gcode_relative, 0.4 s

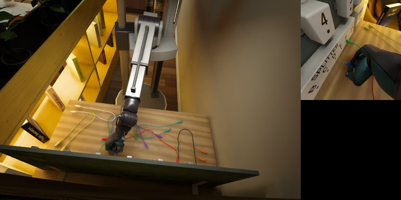R 761 -235 62, 50 18 -85, -15 -95 -29, 0, tips 17 36 104, 19 57 102, 7 32 70, -8 28 65, -17 31 56. Base. Camera 1011 -161 899, -57 15 -81, 12 99 9

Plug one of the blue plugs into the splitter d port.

G91 G1 X14.5 Y-4.8 Z-8.5 A1.2 B-0.3 C-1.7 S0.0
M100 (thumb) 0.0 -7.7 5.9
M100 (index) -1.3 6.2 5.0
M100 (middle) 0.0 -0.1 -1.0
M100 (ring) 0.1 1.2 -1.2
